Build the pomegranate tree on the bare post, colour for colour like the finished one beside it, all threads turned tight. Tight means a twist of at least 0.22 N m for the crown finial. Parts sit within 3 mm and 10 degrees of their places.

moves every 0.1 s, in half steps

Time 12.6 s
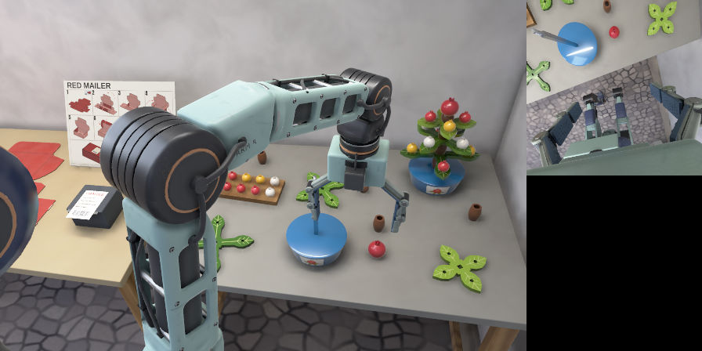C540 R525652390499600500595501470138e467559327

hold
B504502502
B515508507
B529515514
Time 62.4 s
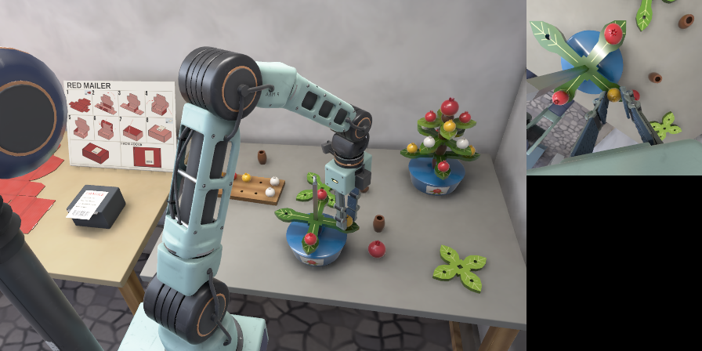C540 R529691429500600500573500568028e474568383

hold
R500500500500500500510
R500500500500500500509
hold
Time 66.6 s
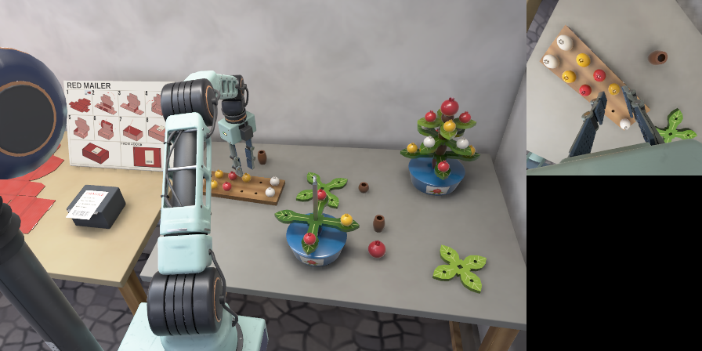C540 R460707505500600500573500568037e451600425

R500546500
R500536500
R498520501
R500506500
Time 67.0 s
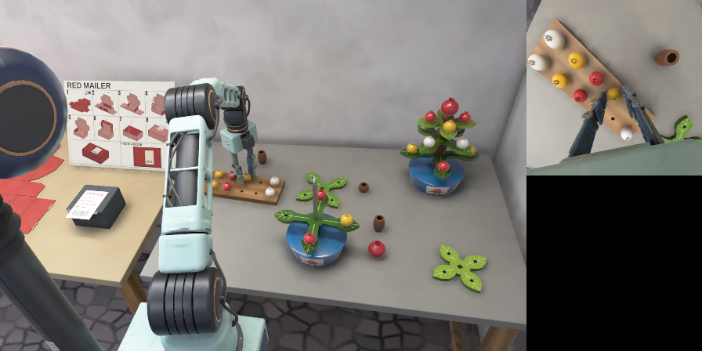C540 R460714505500600500573500568037e451603427

hold
R500500500
R500500500500500500483
hold
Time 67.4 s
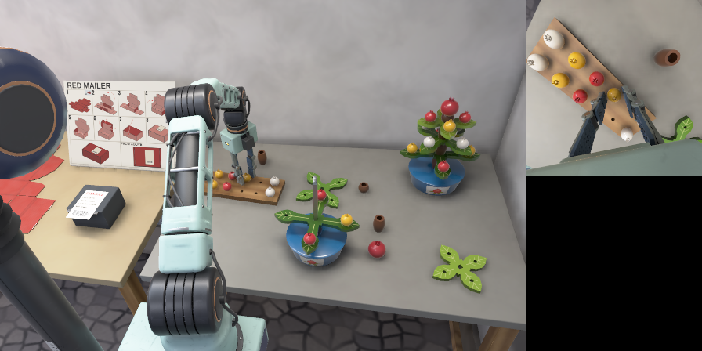C540 R460714505500600500573500568035e451603427

hold
hold
R500498500
R500484500
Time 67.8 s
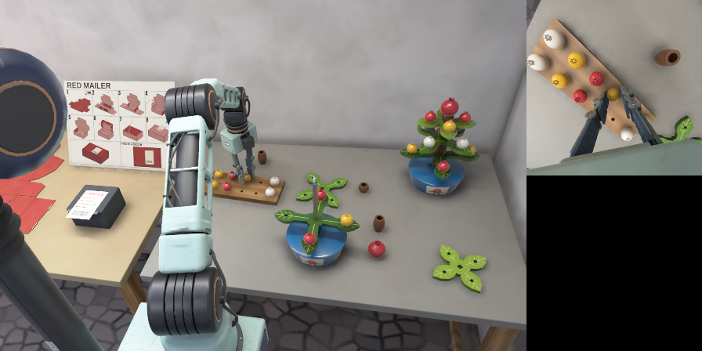C540 R460714505500600500573500568028e451603427

R502468499
R503454492
R509450479e495462476
R522448455
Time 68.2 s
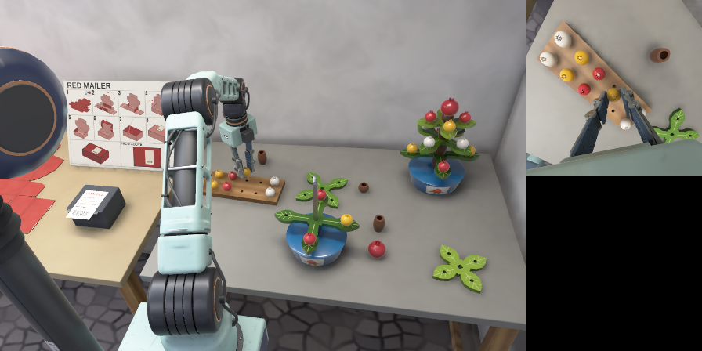C540 R461707504500600500573500568028e451597423

R533450431
R541452416
R542458411
R540462412
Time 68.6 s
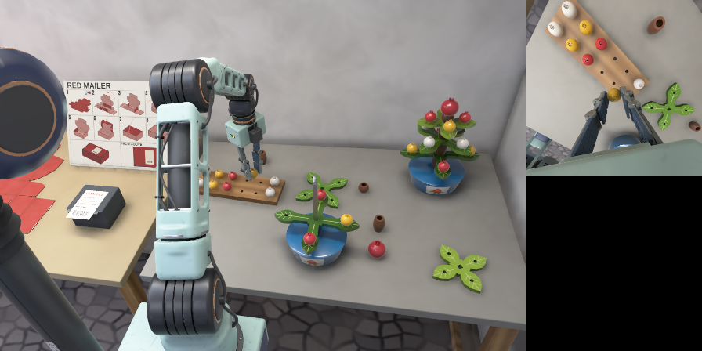C540 R469695486500600501573499568028e453582410

R542464411
R542464411
R543464412
R543466412
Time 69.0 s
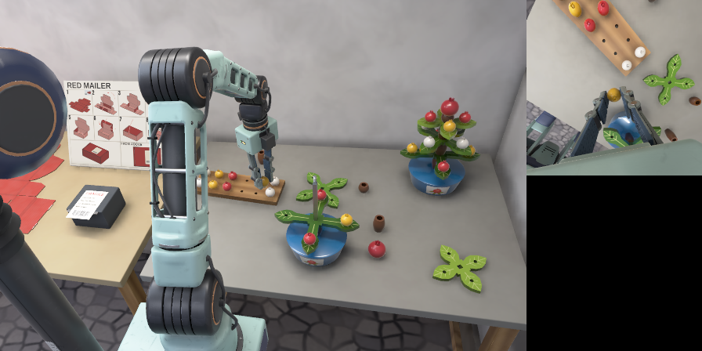C540 R478687467500600501573499568028e456570394

R542466411
R543468409
R542474414
R533488429
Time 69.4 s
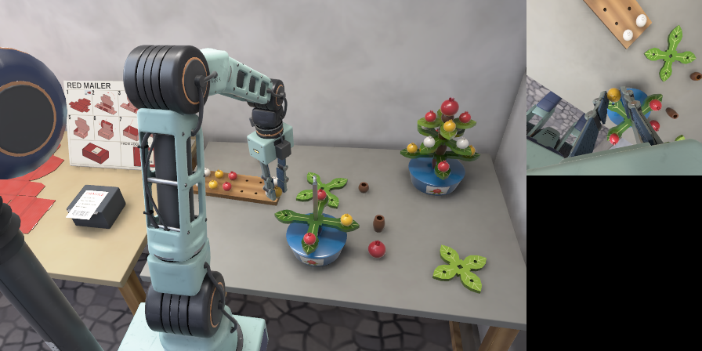C540 R487681448500600501573499568028e457563379

R527498445
R516508470
R508512488
hold
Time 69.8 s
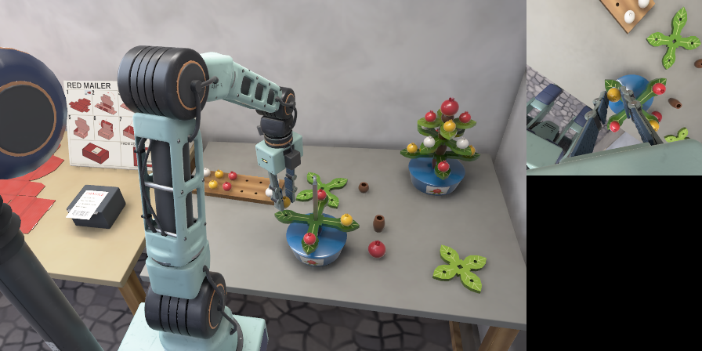C540 R491681440500600500573500568028e458562375

hold
R500500500
hold
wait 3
R499516498
